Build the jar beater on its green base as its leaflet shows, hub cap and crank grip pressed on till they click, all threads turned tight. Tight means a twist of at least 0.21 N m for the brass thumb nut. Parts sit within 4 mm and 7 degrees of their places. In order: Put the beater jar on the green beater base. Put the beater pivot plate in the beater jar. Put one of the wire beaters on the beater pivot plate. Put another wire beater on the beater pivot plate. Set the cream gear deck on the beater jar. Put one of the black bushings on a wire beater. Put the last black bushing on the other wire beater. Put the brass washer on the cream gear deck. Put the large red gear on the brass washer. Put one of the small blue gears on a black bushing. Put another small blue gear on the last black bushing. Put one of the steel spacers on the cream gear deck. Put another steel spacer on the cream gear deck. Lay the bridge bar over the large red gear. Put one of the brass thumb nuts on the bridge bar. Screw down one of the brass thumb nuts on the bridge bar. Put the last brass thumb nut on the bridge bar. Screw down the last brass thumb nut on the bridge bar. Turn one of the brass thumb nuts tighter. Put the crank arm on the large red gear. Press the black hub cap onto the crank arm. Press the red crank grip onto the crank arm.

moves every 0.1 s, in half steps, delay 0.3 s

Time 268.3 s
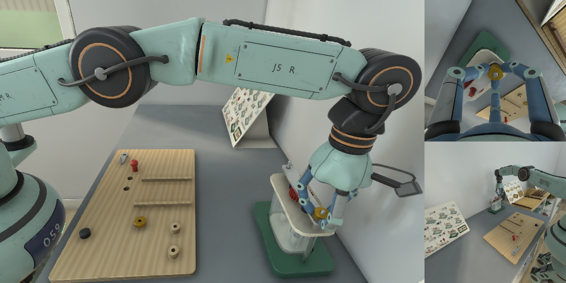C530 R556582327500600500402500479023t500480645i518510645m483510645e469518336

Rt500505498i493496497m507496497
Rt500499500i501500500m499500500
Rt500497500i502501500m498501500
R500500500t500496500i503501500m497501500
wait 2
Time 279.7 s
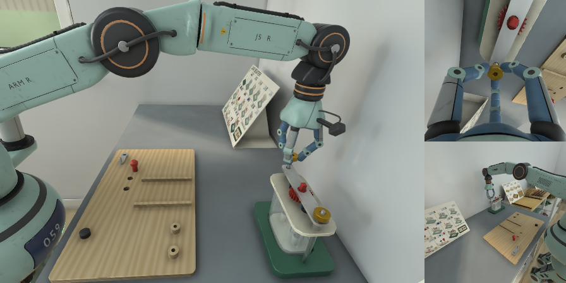C530 R553576367500600500401500511023t500481645i517509645m483510645e467513356

R500508500
R502510500m516489491
R500508502
R500508502
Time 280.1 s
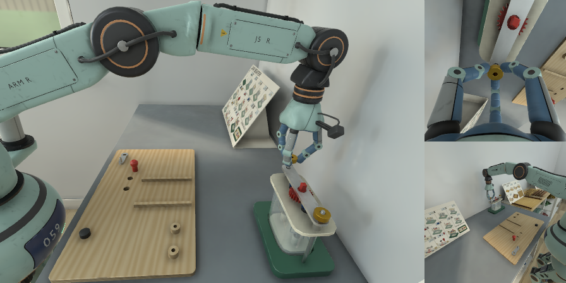C530 R553578367500600500401500511023t500481645i517509645m483510645e467513356

R500508500
R500510500
R502508500
R502504500
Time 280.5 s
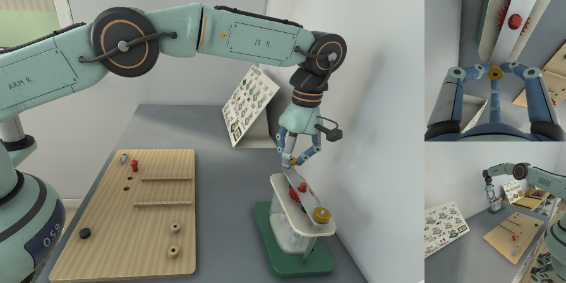C530 R553580367500600500401500511023t500481645i517509645m483510645e467513356

R502502500
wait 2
R502502500500526500500
R502502500500570500500
R502502500500598500500
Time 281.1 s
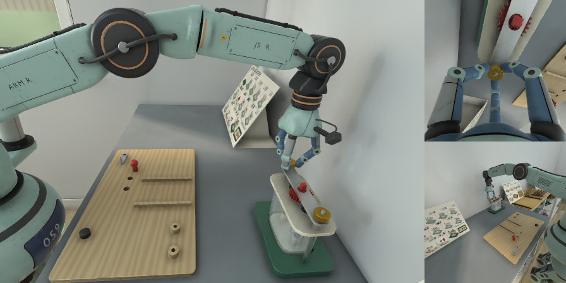C530 R553581367500600500401500511023t500481645i517510645m483510645e467513356

R502502500500608500500
R502502500500610500500
R502502500500608500500
R502502500502608500500
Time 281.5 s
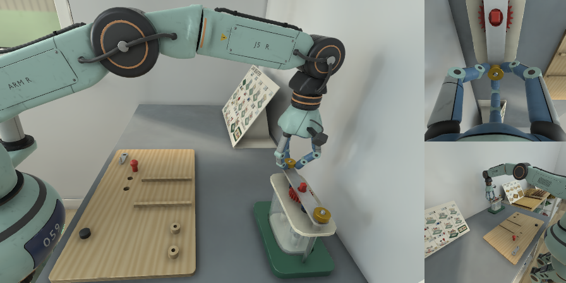C530 R553581367500600500415500552023t500481645i518509645m483510645e467513356

R502502500502610500500
R502502500500610500500
R502504500500610500500
R502504500502610500500
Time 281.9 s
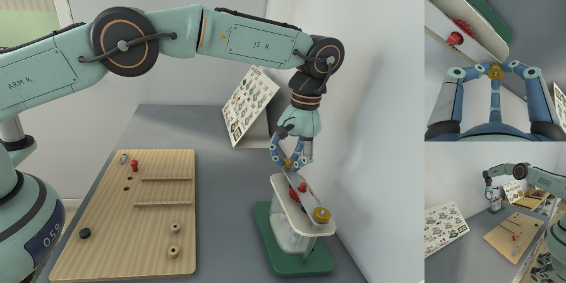C530 R553581367500600500481500598023t500481645i518509645m484510645e466513356

R502502500502610500500
R502502500502610500500
R502504500500610500500
R502504500500610500500
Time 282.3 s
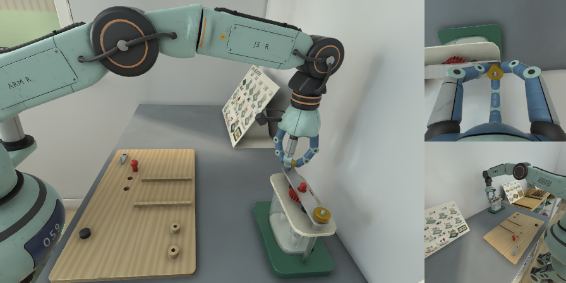C530 R553581367500600500559500580023t500480645i518508645m484510645e466513356

R502502500502612500500
R502502500502612500500
R502502500502608500500
R502502500500610500500i481492490
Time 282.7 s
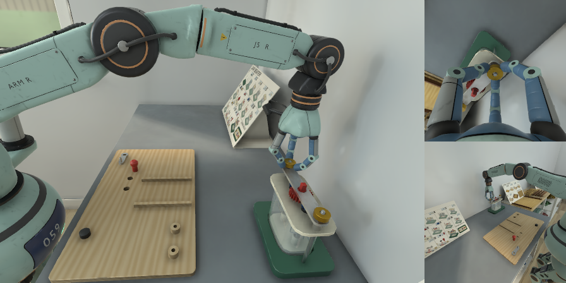C530 R553581367500600500599500511023t500480645i518508645m483510645e467513356

R502502500500610500500
R502502500500610500500
R502502500502610500500
R502502500502608498500
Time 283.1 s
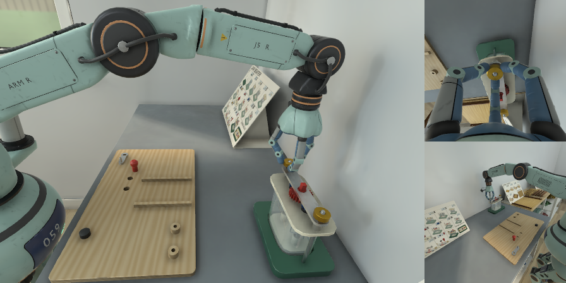C530 R552581367500600500575500434023t500480645i518509645m483509645e467513356

R502502500500608500500i483490490m516489491
R502502500500608500500
R502502500500608500500
R502502500500610500500
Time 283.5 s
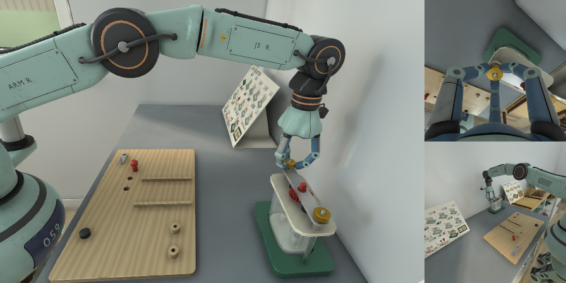C530 R553581367500600500501500400023t500480645i517509645m482509645e466513356

R502502500500608500500
R502502500500584500500
R502502500500542500500
hold
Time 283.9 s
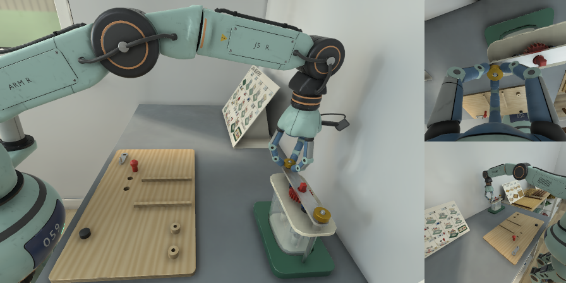C530 R552581367500600500427500431023t500480645i517509645m482509645e467513356

hold
R502500500500500500500
hold
hold
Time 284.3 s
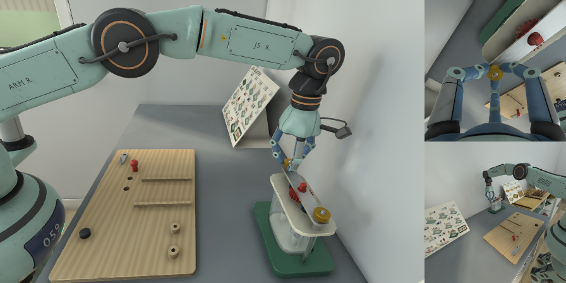C530 R552581367500600500407500464023t500481645i517509645m482509645e467513356

hold
Rt500512495i485491493m514491493
Rt500505498i494496497m506496497
Rt500499500i501500500m499500500
Rt500497500i502501500m498501500
R500502500t500496500i503501500m497501500
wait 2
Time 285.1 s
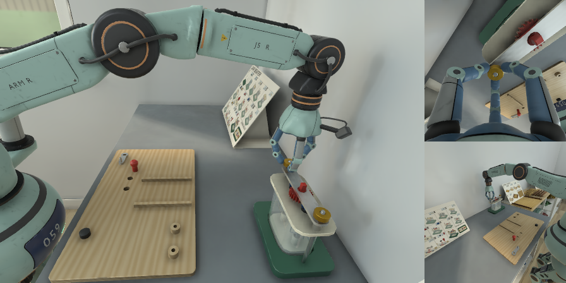C530 R553581367500600500406500465026t500480645i518510646m481511646e467513356

Rt500499500i502501500m498501500
R500500500500496500500t500498501i502502501
R500500500500462500500m498502501
R500500500500418500500t500498501i502502501
R502500500500396500500
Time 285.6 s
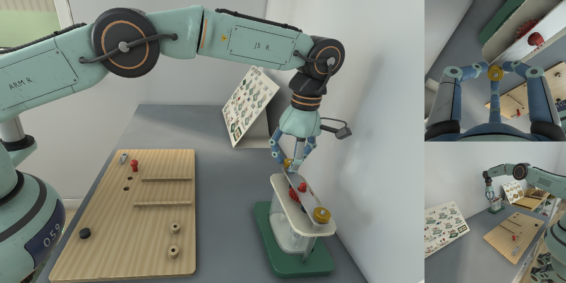C530 R553581367500600500407500464032t500476645i521511646m479512646e467513356

R502500500500392500500t500499500
R500500500500392500500t500499500
R500500500500390498500
R500500500500392498500
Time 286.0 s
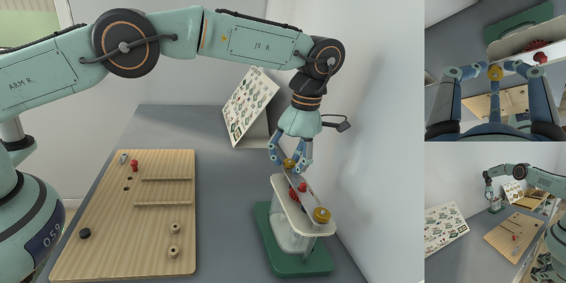C530 R553581367500600500436500423037t500474646i523513647m477513647e467514356

R498500500498390500500
R500500500498392500500
R500500500500392500500
R500500500500392500500
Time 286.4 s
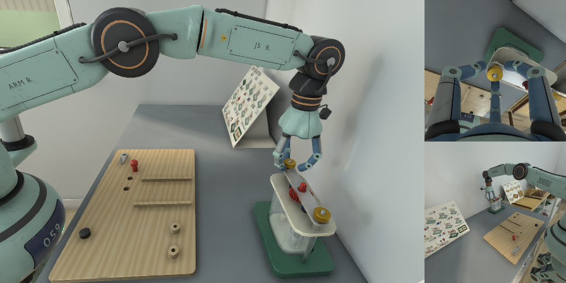C530 R553581367500600500514500401038t500473646i523513647m477513647e467513356

R500500500498392500500
R500500500498392500500
R500500500500392500500
R500500500500392500500
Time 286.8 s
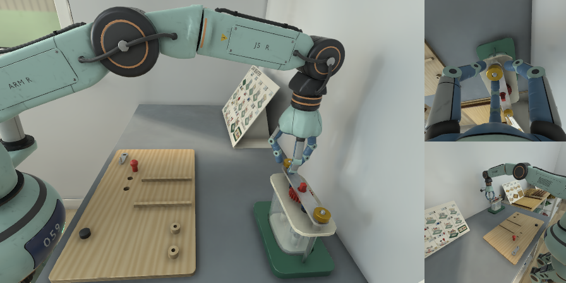C530 R553581367500600500582500443038t500473646i523513647m477513647e466513356

R500502500498392500500
R500500500498392500500
R500500500500392500500
R500500500500394500500
